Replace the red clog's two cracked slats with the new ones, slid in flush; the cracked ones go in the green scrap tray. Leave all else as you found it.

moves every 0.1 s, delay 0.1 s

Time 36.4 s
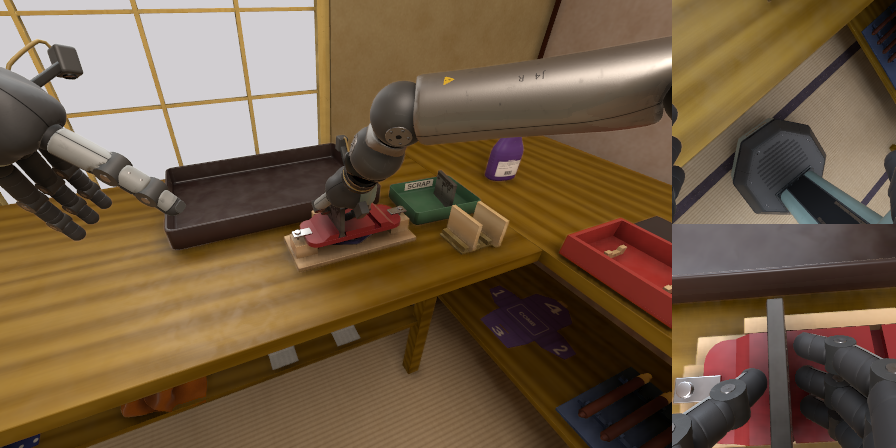C535 R501592392475578558592500539016t500480644i523515647m500514647r477516646e582512318 L445545321542589520587467464126t500576645i523426647m500426647r477426647e381497237

Rt500504500i500495500m500495500r500496500
Rt500504500i500495500m500495500r500496500
Rt500504500i500495500m500495500r500496500
Rt500499500i500495500m500499500r500496500
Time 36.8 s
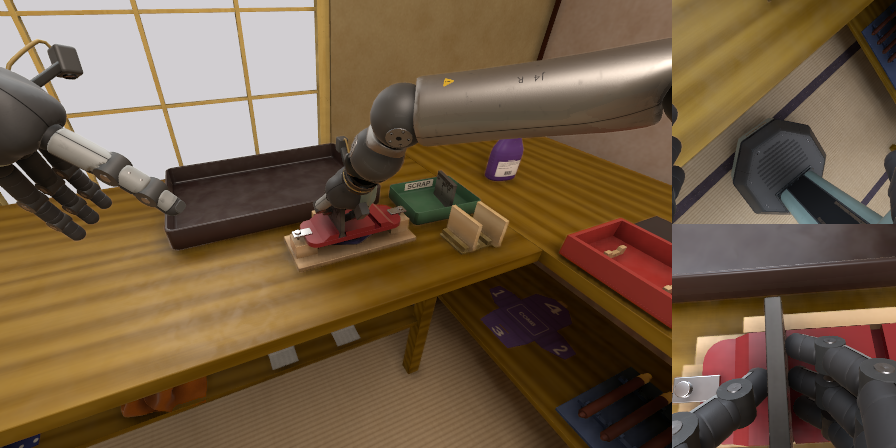C535 R501592392475578558592500539007t500484645i523509647m500509647r477512646e582512318 L445545321542589520587467464126t500576645i523426647m500426647r477426647e381497237

Ri500500499r500495500
Rt500499500i500500499r500495500
Rr500495500
Rt500505498i500496499m500496498r500499499
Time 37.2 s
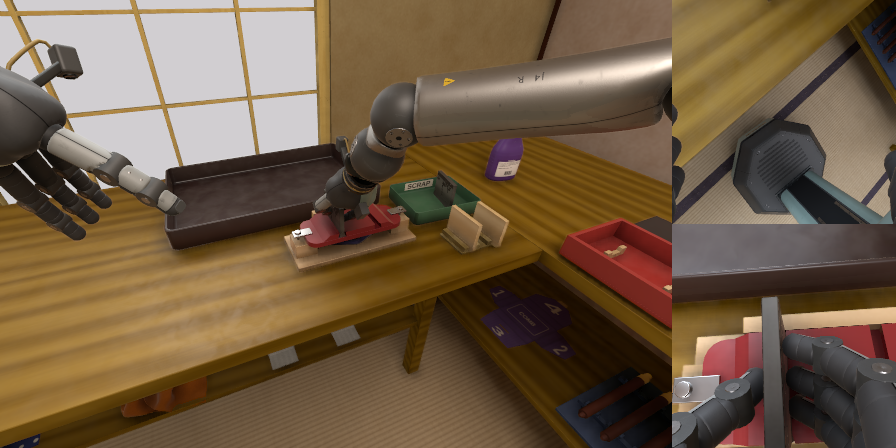C535 R501592392475578558592500539009t500482645i523508646m500509647r477508647e582512318 L445545321542589520587467464126t500576645i523426647m500426647r477426647e381497237

R500499499500500499500t500514495i500492498m500492497r500495497
R501499497497500498500t500522490i500488496m500488495r500490495
R502498494494500498500t500522489i500488495m500488495r500489495e497502503
R505498489492500497500r500489495e498504503
